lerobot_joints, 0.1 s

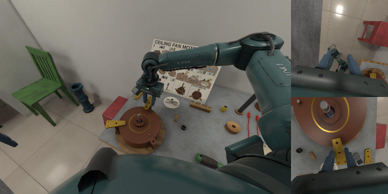R joints 96 40 -105 106 -89 78 -71, 442 -157 102, 0 0 -100, 70 72 0, 30. L joints 132 80 -127 129 -82 89 -89, 331 328 182, 1 0 -100, 70 -71 1, 46. Torso joints 397. Base. Head -18 46. Camera 106 -25 506, 66 -22 -72, -32 -95 0
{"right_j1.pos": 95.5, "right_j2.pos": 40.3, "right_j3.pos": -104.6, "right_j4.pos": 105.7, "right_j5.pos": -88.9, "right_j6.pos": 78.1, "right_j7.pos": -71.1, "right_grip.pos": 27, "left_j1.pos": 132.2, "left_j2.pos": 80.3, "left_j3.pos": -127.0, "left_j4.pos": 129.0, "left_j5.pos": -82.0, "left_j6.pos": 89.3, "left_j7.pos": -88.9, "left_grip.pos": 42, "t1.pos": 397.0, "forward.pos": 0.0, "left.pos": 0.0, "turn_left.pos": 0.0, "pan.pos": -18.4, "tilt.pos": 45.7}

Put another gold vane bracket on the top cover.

{"right_j1.pos": 95.1, "right_j2.pos": 40.2, "right_j3.pos": -104.8, "right_j4.pos": 105.6, "right_j5.pos": -89.3, "right_j6.pos": 77.7, "right_j7.pos": -71.0, "right_grip.pos": 1, "left_j1.pos": 132.2, "left_j2.pos": 80.3, "left_j3.pos": -127.0, "left_j4.pos": 128.9, "left_j5.pos": -82.0, "left_j6.pos": 89.3, "left_j7.pos": -88.9, "left_grip.pos": 42, "t1.pos": 397.0, "forward.pos": -0.1, "left.pos": -0.1, "turn_left.pos": 0.0, "pan.pos": -18.4, "tilt.pos": 45.7}
